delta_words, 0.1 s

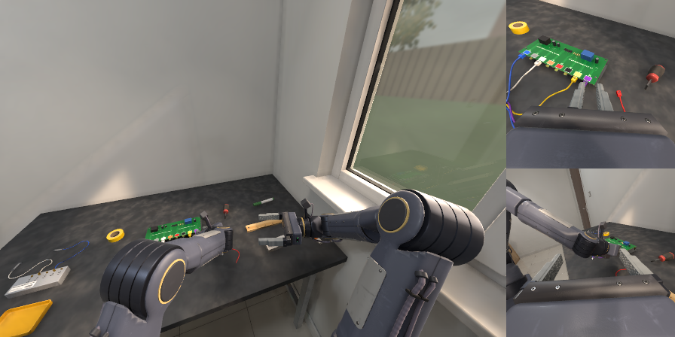R 30 442 414, -100 7 3, 4 12 99, 110. L -229 588 537, -57 53 63, 75 1 66, 21. Camera 648, 0 46 89, 100 0 0

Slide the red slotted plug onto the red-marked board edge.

R right 0 tipaway 0 L right 30 down 5 away 29 tipnear 8 ccw 4 tipright 7
